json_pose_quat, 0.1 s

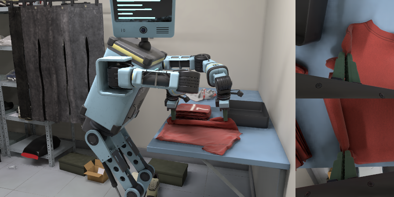R 270 43 869, 0 24 -97, 1 -97 -24, 3. L 556 44 893, 12 23 -97, 4 -97 -23, 4. Base. Camera 567 -1427 1361, -29 93 -25, 96 29 0
{"right": {"position": [0.270, 0.043, 0.869], "rotation": [0.123, -0.992, -0.007, -0.003], "gripper": 0.003}, "left": {"position": [0.556, 0.044, 0.893], "rotation": [0.116, -0.991, -0.012, -0.062], "gripper": 0.004}, "base": [0.000, 0.000, 0.000]}

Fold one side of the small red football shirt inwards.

{"right": {"position": [0.270, 0.035, 0.867], "rotation": [0.154, -0.988, -0.007, -0.003], "gripper": 0.002}, "left": {"position": [0.555, 0.033, 0.888], "rotation": [0.149, -0.986, -0.016, -0.079], "gripper": 0.003}}
